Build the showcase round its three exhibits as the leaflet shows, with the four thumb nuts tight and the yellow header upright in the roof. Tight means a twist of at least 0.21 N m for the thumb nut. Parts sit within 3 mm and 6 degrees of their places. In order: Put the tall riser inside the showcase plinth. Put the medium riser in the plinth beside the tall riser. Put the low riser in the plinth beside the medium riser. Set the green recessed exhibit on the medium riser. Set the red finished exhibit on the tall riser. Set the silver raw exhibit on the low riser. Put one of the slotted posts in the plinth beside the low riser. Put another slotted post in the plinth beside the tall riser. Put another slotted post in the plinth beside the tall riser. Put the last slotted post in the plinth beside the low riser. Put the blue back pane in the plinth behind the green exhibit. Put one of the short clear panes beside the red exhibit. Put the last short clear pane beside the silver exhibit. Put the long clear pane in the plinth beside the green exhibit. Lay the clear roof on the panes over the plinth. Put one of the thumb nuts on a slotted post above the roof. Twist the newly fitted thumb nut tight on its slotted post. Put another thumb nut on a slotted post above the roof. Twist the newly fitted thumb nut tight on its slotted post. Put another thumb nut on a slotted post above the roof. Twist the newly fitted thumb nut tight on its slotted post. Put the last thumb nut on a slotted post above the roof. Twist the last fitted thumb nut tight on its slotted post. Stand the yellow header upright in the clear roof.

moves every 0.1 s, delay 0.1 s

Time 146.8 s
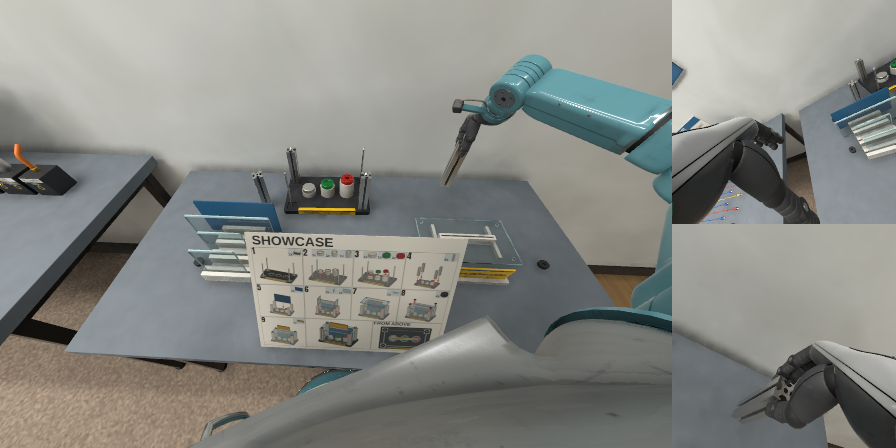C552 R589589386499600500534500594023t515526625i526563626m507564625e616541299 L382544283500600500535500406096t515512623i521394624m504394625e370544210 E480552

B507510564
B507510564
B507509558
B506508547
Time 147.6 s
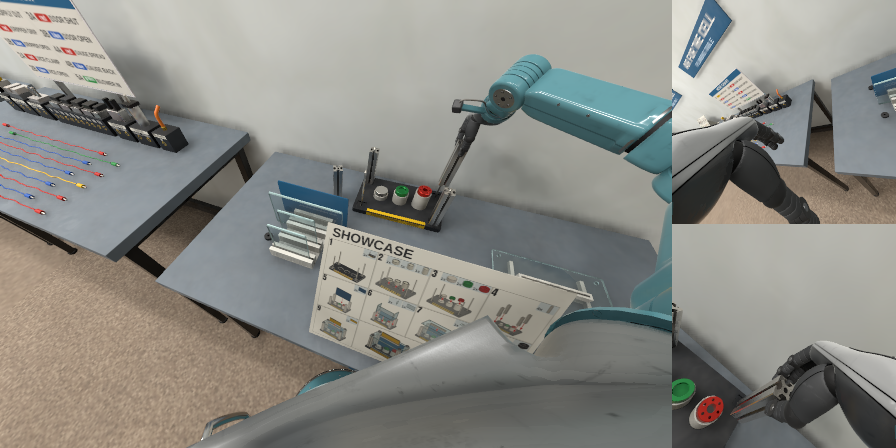C552 R589589386500600500534500594023t516526624i526563626m507564625e617541299 L382544283501600500534500406096t515512623i521394624m504394625e371544210 E480552

hold
hold
hold
hold
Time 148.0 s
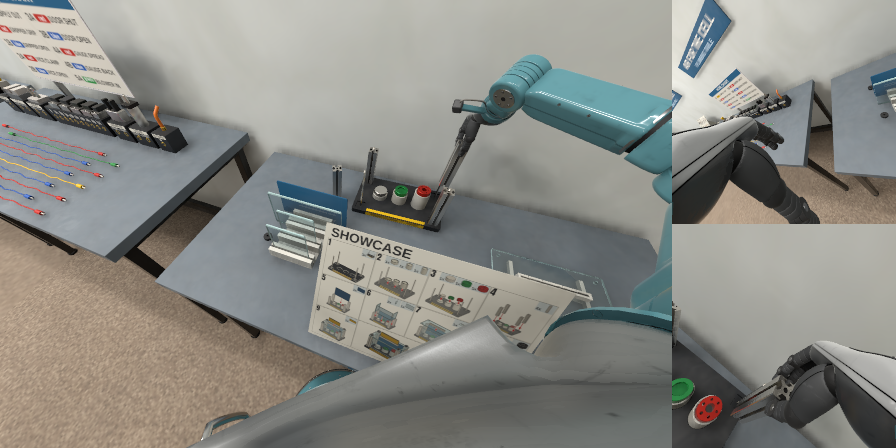C552 R589589386500600500534500594023t516526624i526563626m507564625e617541299 L382544283500600500535500406096t515512623i521394624m504394625e371544210 E480552

R500488500
R500476500
R501464503i494479492
R503460508
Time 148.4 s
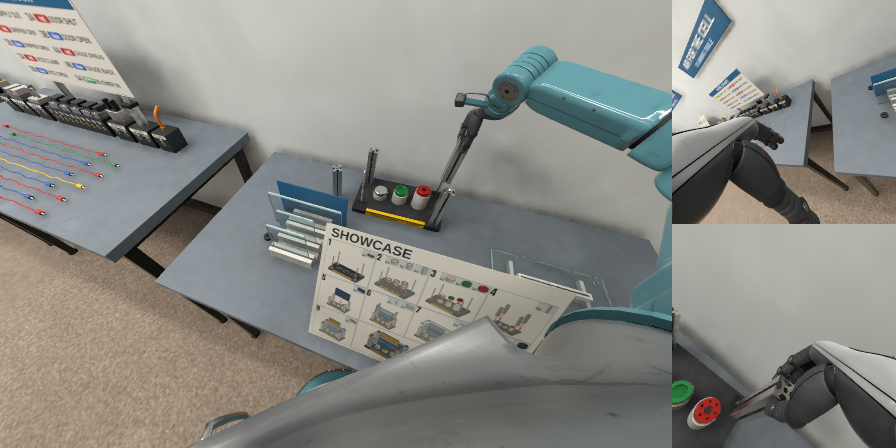C552 R589585386499600500534500594023t516526624i526563626m507564625e617540299 L382544283500600500535500406096t515512623i521394624m504394625e371544210 E480552

R507468519
R510481528500501500500
R509498525
R506508516m499485493
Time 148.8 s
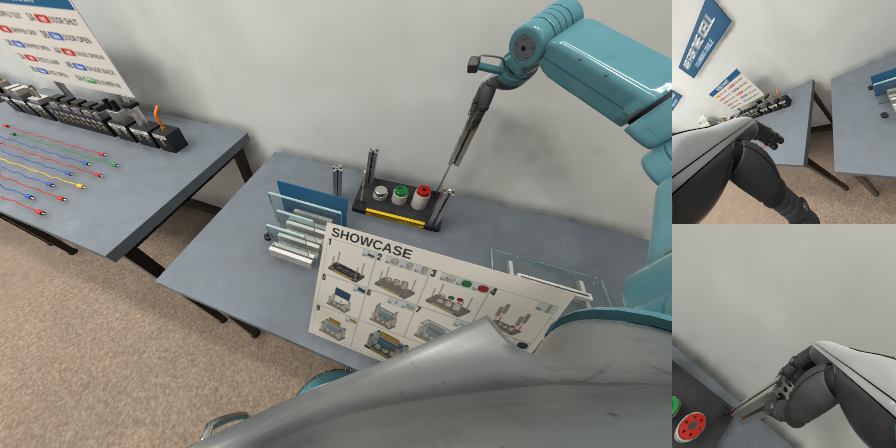C552 R592572393499600499535501594023t518526624i522564626m507564625e612537304 L382544283500600500535500406096t515512623i521394624m504394625e371544210 E480552

R504509507
hold
hold
Rt502536485
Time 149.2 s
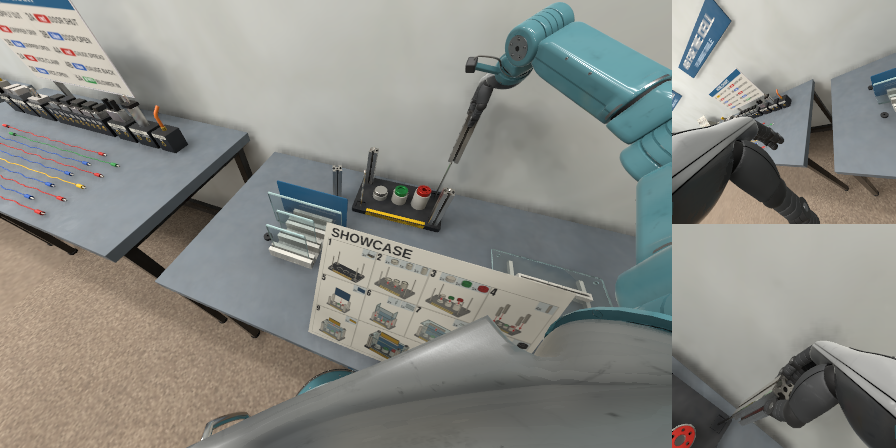C552 R594575398499600500535501594023t518526624i522564626m506564625e609538306 L382544283500600500535500406096t515512623i521394624m504394625e371544210 E480552

hold
hold
R500501500500494501500
R501503500501489502500
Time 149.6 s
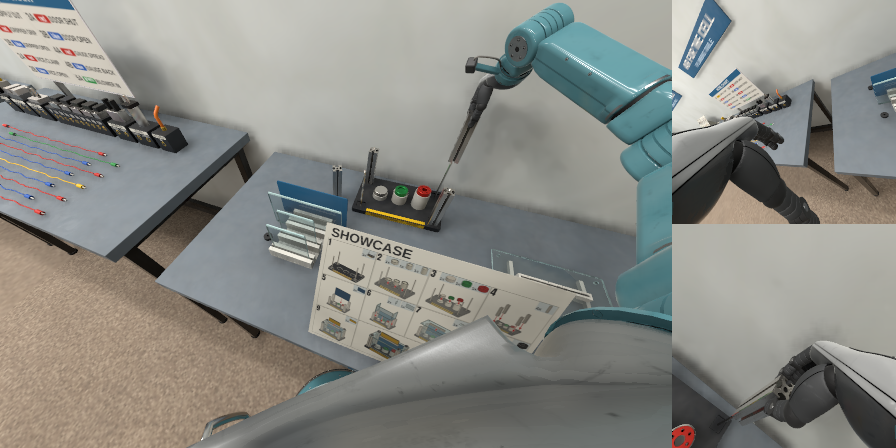C552 R594575398499600500534500594023t517526624i522564626m506564625e609538306 L382544283500600500535500406096t515512623i521394624m504394625e371544210 E480552

R501504499501492502500
R500504499500497501500
R500504500t502536485
R500505500
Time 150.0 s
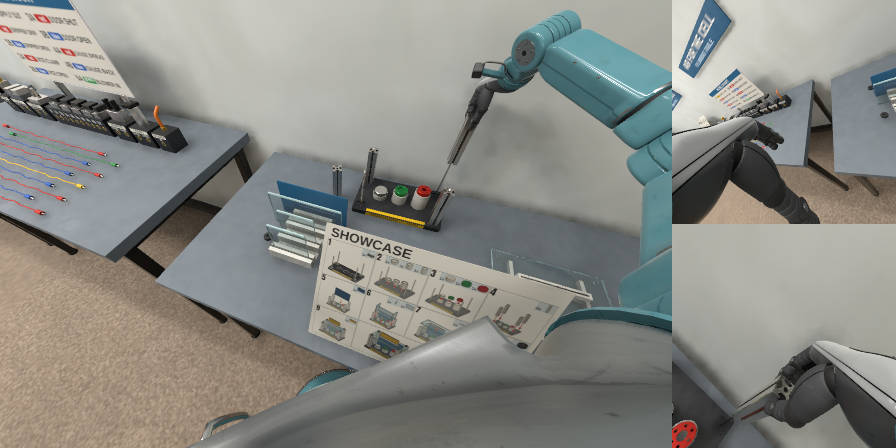C552 R594577398497600500525500597023t517526624i522564626m506564625e611539305 L382544283500600500535500406096t515512623i521394624m504394625e371544210 E480552

hold
hold
hold
Rt501536485
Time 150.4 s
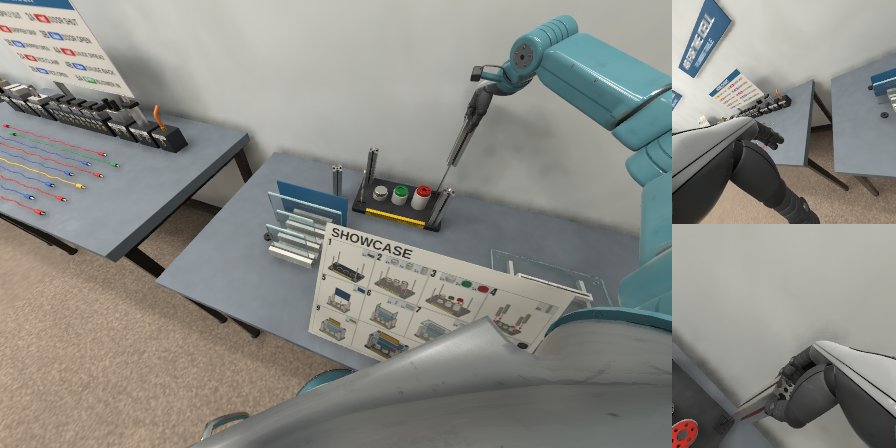C552 R594578398497600500525501597023t517526624i522564626m506564625e611539305 L382544283500600500535500406096t515512623i521394624m504394625e371544210 E480552

R500500500
hold
hold
hold
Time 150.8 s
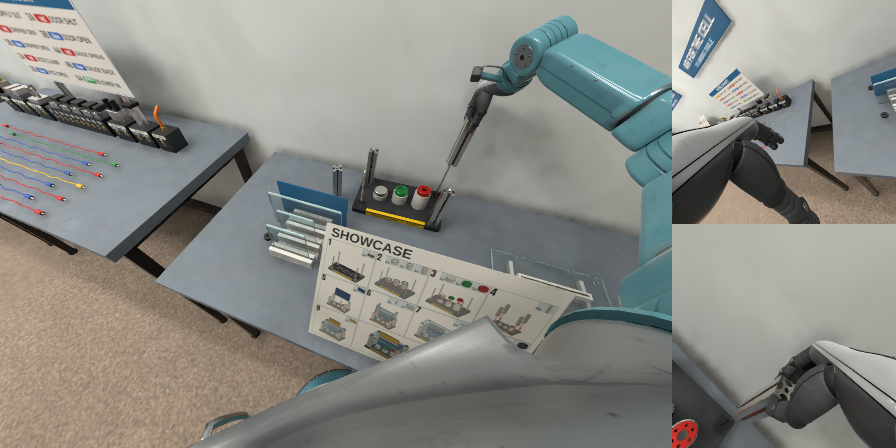C552 R594578398497600500525501597023t514527624i522564626m507565625e611539305 L382544283500600500535500406096t515512623i521394624m504394625e371544210 E480552

R500506500
R500515500
R500524499
R500529499
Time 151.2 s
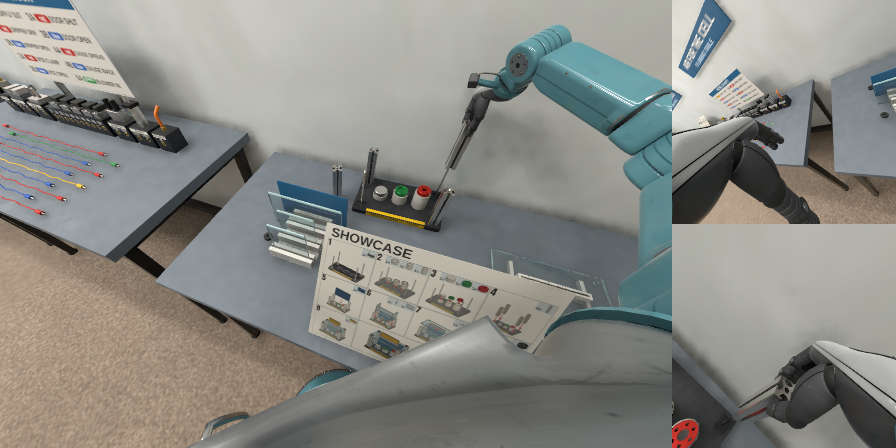C552 R594582398497600500525501597023t514527624i522564626m507565625e611540305 L382544283500600500535500406096t515512623i521394624m504394625e371544210 E480552

R500532500
R500534500e499506501
R500535500
R500534500
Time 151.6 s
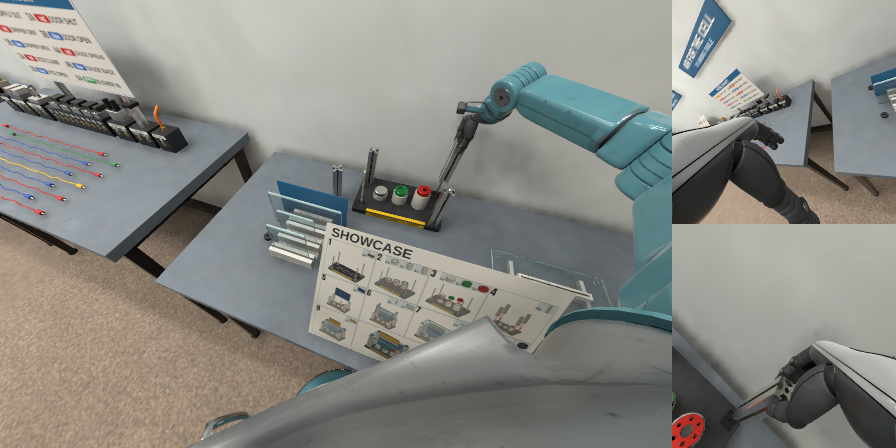C552 R594596398497600500525501597023t514527624i522564626m507565625e611543304 L382544283500600500535500406096t515512623i521394624m504394625e371544210 E480552

R500533499
R500530499
R500524499
R501518500
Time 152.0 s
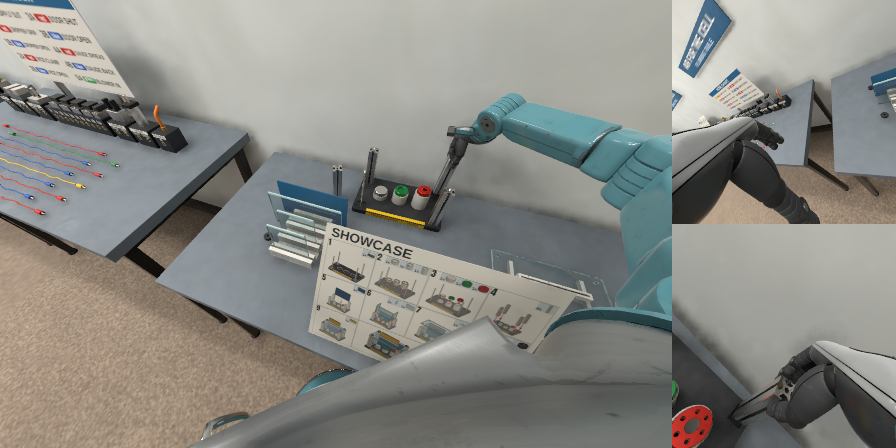C552 R594610397497600500525501597023t514527624i522564626m507565625e610548305 L382544283500600500535500406096t515512623i521394624m504394625e371544210 E480552

R501512500
R501508499
R500505499
R500505499
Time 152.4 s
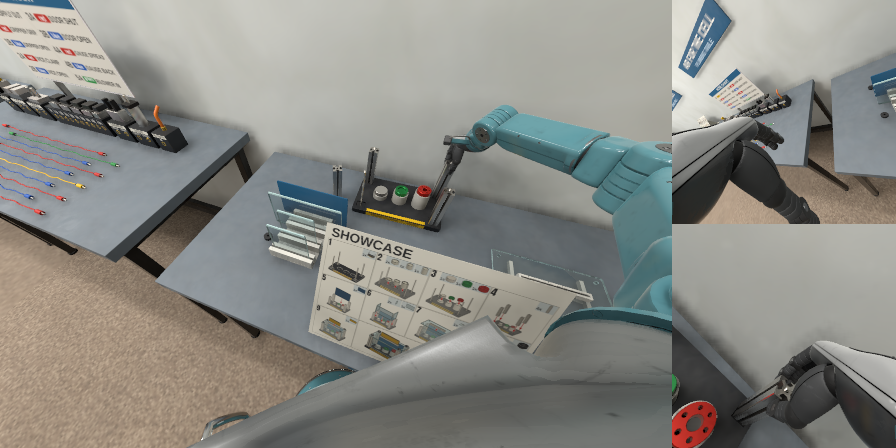C552 R594614398497600500525500597023t514527624i522564626m507565625e609550305 L382544283500600500534500406096t515512623i521394624m504394625e371544210 E480552

hold
R501505499
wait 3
R501502499499501500500
R501499499499503500500
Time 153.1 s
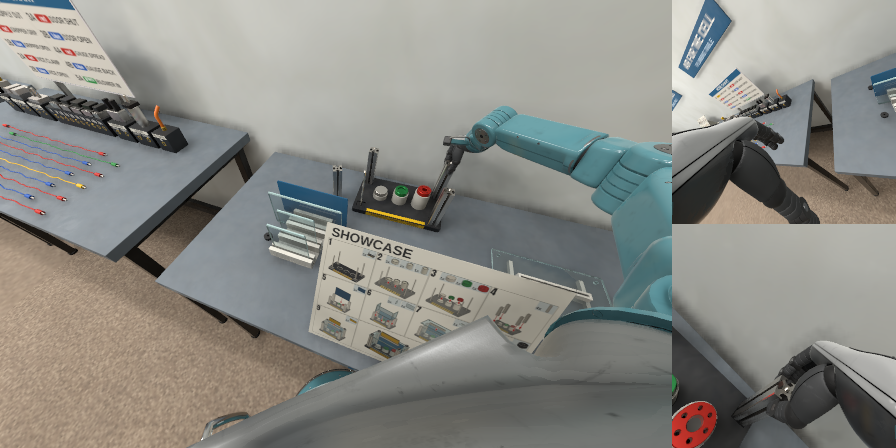C552 R594615398497600501526500597023t514527624i522564626m507565625e609550305 L382544283500600500535500406096t515512623i521394624m504394625e371544210 E480552

R501499500500506500500
R500499500500507500500
R500500499500505500500
R500502500
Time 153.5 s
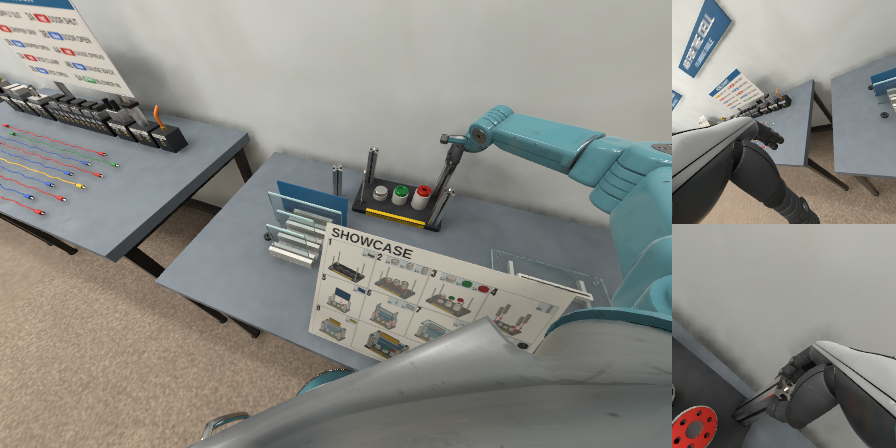C552 R594614398497600501533501594023t514527624i522564626m507565625e609550306 L382544283500600500535500406096t515512623i521394624m504394625e371544210 E480552

R501503500
R501503500
R500502499
hold
